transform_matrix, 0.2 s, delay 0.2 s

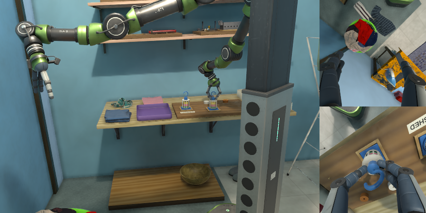R 512 -432 122, 1 0 -100, 88 47 1, 20, tips 0 -19 145, 12 18 146, -12 17 146. L 403 795 433, 0 0 -100, -100 0 0, 126, tips 0 75 145, 12 -74 147, -12 -74 147. Base. Camera -667 1106 676, 73 -62 -30, -66 -75 -4
right matrix: -0.472 0.882 0.008 0.512 0.882 0.472 0.002 -0.432 -0.002 0.008 -1.000 0.122; gripper: 0.020; thumb: 0.000 -0.019 0.145; index: 0.012 0.018 0.146; middle: -0.012 0.017 0.146
left matrix: 0.000 -1.000 0.000 0.403 -1.000 0.000 0.001 0.795 -0.001 0.000 -1.000 0.433; gripper: 0.126; thumb: 0.000 0.075 0.145; index: 0.012 -0.074 0.147; middle: -0.012 -0.074 0.147
base: 0.000 0.000 0.000

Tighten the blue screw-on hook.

right matrix: 0.439 0.899 0.005 0.510 0.899 -0.439 0.002 -0.432 0.004 0.004 -1.000 0.122; gripper: 0.004; thumb: 0.000 -0.010 0.141; index: 0.012 0.010 0.144; middle: -0.012 0.010 0.144
left matrix: 0.000 -1.000 -0.001 0.403 -1.000 0.000 0.001 0.795 -0.001 0.001 -1.000 0.433
